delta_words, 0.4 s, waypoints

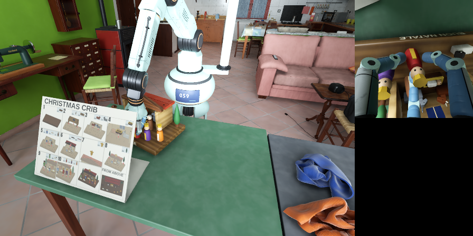R -185 485 667, -13 98 13, -39 -17 90, 34, tips 0 -24 146, 21 13 147, -23 13 147. Base. Camera 559, 0 54 84, 100 0 0

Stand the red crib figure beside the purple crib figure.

R up 4 open 10t500491501i507504500m494504500 B500500500
